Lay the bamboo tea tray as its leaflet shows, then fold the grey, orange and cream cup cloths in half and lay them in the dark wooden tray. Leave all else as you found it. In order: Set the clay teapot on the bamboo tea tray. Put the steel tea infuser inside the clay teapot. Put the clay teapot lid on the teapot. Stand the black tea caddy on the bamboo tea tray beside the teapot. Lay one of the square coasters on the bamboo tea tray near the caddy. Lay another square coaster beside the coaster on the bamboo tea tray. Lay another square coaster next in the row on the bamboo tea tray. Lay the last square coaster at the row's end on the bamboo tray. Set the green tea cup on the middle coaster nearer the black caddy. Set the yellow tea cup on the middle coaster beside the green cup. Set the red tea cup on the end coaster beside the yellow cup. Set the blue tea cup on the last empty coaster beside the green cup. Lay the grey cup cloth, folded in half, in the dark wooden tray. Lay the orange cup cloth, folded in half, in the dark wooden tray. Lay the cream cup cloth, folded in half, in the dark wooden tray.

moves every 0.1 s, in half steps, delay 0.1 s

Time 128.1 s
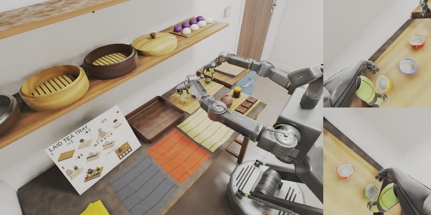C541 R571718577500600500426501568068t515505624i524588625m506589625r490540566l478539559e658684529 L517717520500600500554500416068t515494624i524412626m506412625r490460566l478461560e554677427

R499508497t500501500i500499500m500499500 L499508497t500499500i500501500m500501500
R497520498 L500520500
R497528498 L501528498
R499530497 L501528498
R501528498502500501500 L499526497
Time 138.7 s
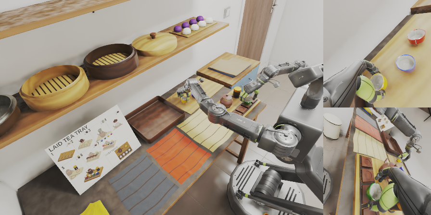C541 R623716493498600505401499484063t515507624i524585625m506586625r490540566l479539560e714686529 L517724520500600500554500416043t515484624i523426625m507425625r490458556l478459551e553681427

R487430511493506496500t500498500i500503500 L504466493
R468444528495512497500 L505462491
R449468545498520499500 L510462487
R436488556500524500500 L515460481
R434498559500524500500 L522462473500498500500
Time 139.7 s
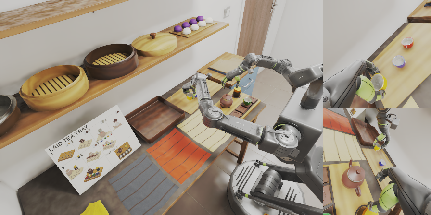C541 R596704519501600499402501519068t515506624i524589625m506589625r490540566l479539560e690684534 L528709509499600501556501417043t515484624i524426626m506425626r490457556l478459551e544672413

R432504563503524502500 L540494458499498497500e485492466
R432504563503524502500 L540492458501496498500
R432502563502524501500e442492493 L540492458500496500500
R432502563502524501500e439488491 L539492460
R432502563503526502500e433490485 L538494462498498499500
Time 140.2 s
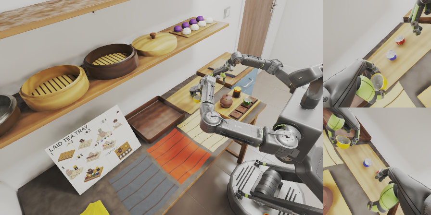C541 R578705537501600499409501541068t515506624i524589625m506589625r490540566l479539560e674683533 L539708498499600501558501419043t515484624i524426626m506425626r490457556l478459551e540670402

R432510560502524501500e428492480 L537494463
R431518557501522503500 L532492468500498500500
R432524551502518504500 L527492472500498500500
R437532542503512502500 L526496474498498499500
R447534532503506502500 L523496476
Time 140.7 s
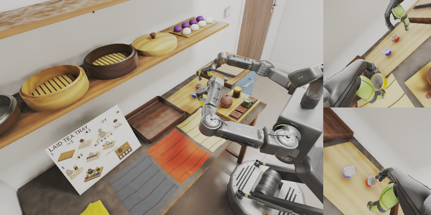C541 R559710552500600499418501558068t515506624i524589625m506589625r490540566l479539560e655681527 L547707489499600500560501420043t515484624i524426626m506425626r490457556l478459551e538668396

R456532525502504501500 L520494481500498500500
R466526520502504501500 L515496486
R477518512 L511496488
R487510506 L507496492
R496502502502502501500
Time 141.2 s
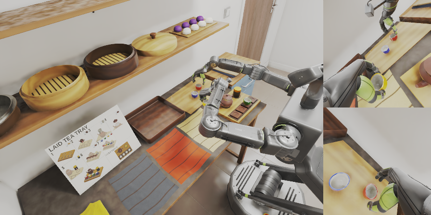C541 R550718558501600500420501560068t515506624i524589625m506589625r490540566l479539560e641682520 L551707485500600500561500420043t515484624i524426626m506425626r490457556l478459551e537668394

L503498499
hold
hold
hold
R504498498
L503498499
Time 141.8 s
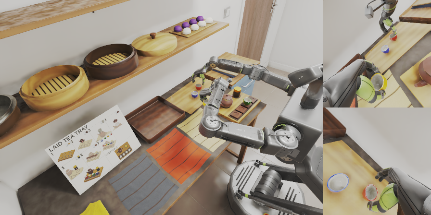C541 R549718558500600500421500561068t515506624i524589625m506589625r490540566l479539560e640683519 L551707485500600500561500420043t515484624i524426626m506425626r490457556l478459551e537668394

R503498499
hold
hold
hold
R502500497i500499500m500499500 L511498493
R502502497 L523498483500498500500
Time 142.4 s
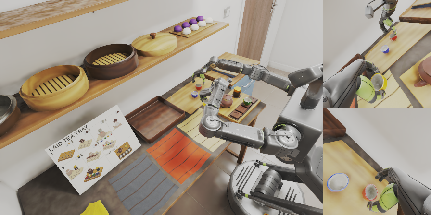C541 R549718558500600500421500561068t515506624i524589625m506589625r490540566l479539560e641683520 L552707485500600500561500420043t515484624i524426626m506425626r490457556l478459551e537668394

R503504499 L537496475
R503504499t500501500 L548496468500496500500e501488494
R501506498 L559498460500496500500e503482495
R501506498 L568498453500496500500
R499506497 L572496451500494500500
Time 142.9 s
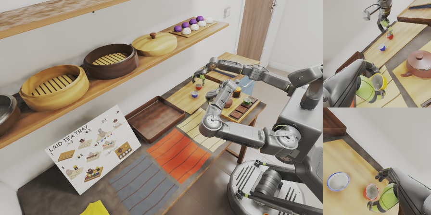C541 R549720558500600500421500561067t515506624i524588625m506588625r490540566l479539560e641684520 L562707478500600500563500422043t515484624i524426626m506425626r490457556l478459551e537665393

R501508498 L573496452500494500500
R501510498 L578498459498494499500
R501510498 L583498471498496499500
R501510498 L585500493500496500500
R501510498 L584502513e541476578
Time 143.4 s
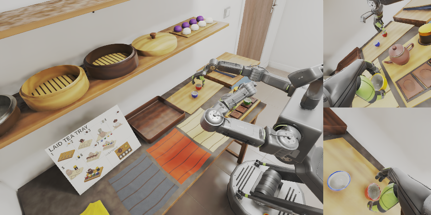C541 R549723558500600500421500561067t515506624i524588625m506588625r490540566l479539560e641685519 L583707467500600500567501425043t515484624i524426626m506425626r490457556l478459551e540661399

R503510499 L579500535
R503510499 L571500549
R501508498 L565506555
R501506498 L560512552
R501504498 L544524541
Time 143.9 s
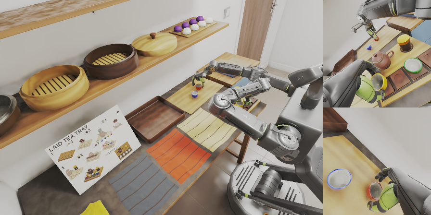C541 R549726558500600500421500561067t515506624i524588625m506588625r490540566l479539560e641687519 L604708476499600500568500426043t515484624i524426626m506425626r490457556l478459551e554657421

R501504498 L526536526
R500504496 L511536513
L502528504
L499514497
R501498498
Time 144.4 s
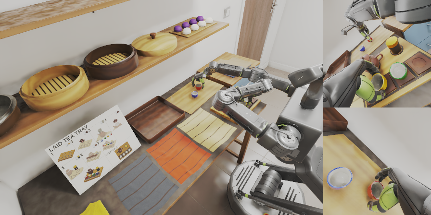C541 R549728558500600500421500561067t515506624i524588625m506588625r490540566l479539560e641688520 L611717484500600500568500426043t515484624i524426626m506425626r490457556l478459551e560662429

L501498498
L501498498
hold
hold
R500496496
R498496495 L498498496
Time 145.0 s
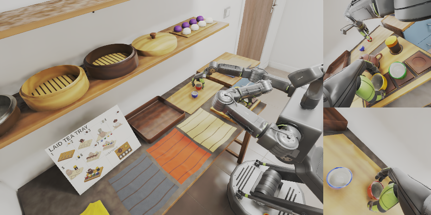C541 R549728558500600500421500561067t515506624i524588625m506588625r490540566l479539560e641688520 L611717484500600500568500426043t515484624i524426626m506425626r490457556l478459551e560662430

hold
hold
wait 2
L501502498
L501504498e502498501
L501506498e502498501
